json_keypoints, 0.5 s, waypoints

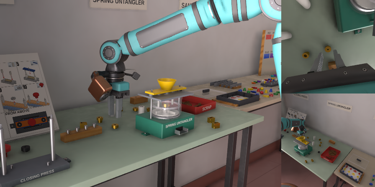R 670 263 59, 0 0 -100, -100 4 0, 34. Camera -207 982 396, 70 -68 -23, -69 -72 2
{"arm": {"points": [670.1, 263.3, 178.7, 696.9, 262.0, 58.7, 642.8, 264.2, 58.8]}}

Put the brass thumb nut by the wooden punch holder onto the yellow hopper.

{"arm": {"points": [671.4, 261.9, 134.7, 698.4, 260.5, 14.7, 644.2, 263.0, 14.8]}}
